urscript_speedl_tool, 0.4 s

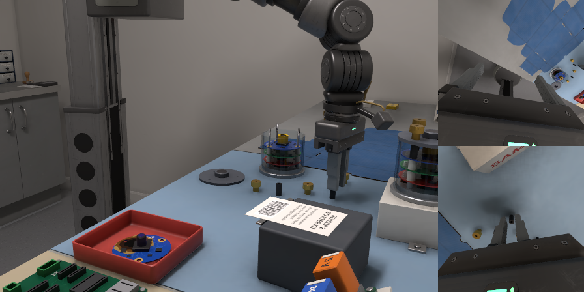R 224 275 768, 0 100 0, -66 0 -75, 18. L 355 -118 1329, 0 100 0, -18 0 -98, 110. Base. Camera 1130, 0 26 97, 100 -1 0

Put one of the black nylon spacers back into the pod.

speedl(in_tool([-0.001, -0.001, 0.027, 0.00, 0.00, 0.00]), a=5) # right
rq_move(213) # right
speedl(in_tool([0.000, 0.000, 0.000, 0.00, 0.00, 0.00]), a=5) # left
rq_move(0) # left
set_base([0.000, 0.000, 0.000])
